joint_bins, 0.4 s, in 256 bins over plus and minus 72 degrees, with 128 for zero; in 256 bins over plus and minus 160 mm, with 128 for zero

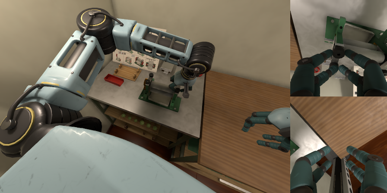R joints 84 73 -68 128 -82 104 -4, 370 -266 214, 0 0 -100, -51 -86 0, 32, tips 19 -24 131, 19 24 131, -19 24 131, -19 -25 131. L joints 105 20 -101 103 -96 85 -167, 475 36 179, 30 11 -95, -34 94 0, 23, tips 19 20 131, 19 -19 131, -19 -8 127, -19 8 127. Torso joints 713. Base. Head 29 56. Camera 115 32 561, 49 27 -83, 48 -88 0

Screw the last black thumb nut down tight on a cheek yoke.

128 128 128 128 128 128 128 73 128 128 128 128 128 128 128 128 128 128 128 128 128 122 128 120 133 137 156 65 128 129 127 128 126 128 128 123 129 128 134 129 128 128 128 128 128 128
